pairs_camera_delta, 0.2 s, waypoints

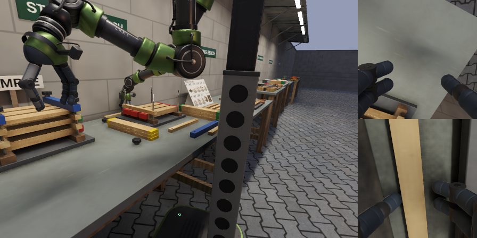R -373 -48 1321, -4 96 28, 82 19 -55, 37, tips 0 -28 146, 12 26 147, -12 26 147. L -303 -43 455, -4 96 28, -26 26 -93, 57, tips 0 37 145, 12 -37 147, -12 -36 147. Base. Camera 354, 4 -96 -28

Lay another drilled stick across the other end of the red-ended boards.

R: position x=+1 y=+1 z=+1 grip=-11 thumb thumb_x=+0 thumb_y=+6 thumb_z=+0 index index_x=+0 index_y=-6 index_z=+0 middle middle_x=+0 middle_y=-6 middle_z=+0 | L: position x=+0 y=+0 z=+0 grip=-1 thumb thumb_x=+0 thumb_y=+0 thumb_z=+0 index index_x=+0 index_y=+1 index_z=+0 middle middle_x=+0 middle_y=+1 middle_z=+0 | base forward=+0 left=+0 turn_left=+0.0
